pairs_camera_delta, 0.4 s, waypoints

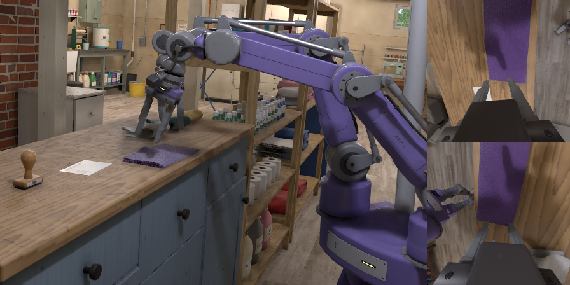R -118 -46 1610, 8 99 15, -94 2 34, 42. L -165 -23 1425, -37 87 31, 87 44 -21, 44. Camera 1381, 8 -98 -20

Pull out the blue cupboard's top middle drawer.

R: position x=+61 y=-20 z=-26 rotation rx=+2.7 ry=-1.3 rz=+7.8 grip=+1 | L: position x=+34 y=-4 z=-2 rotation rx=+9.4 ry=-9.6 rz=-6.4
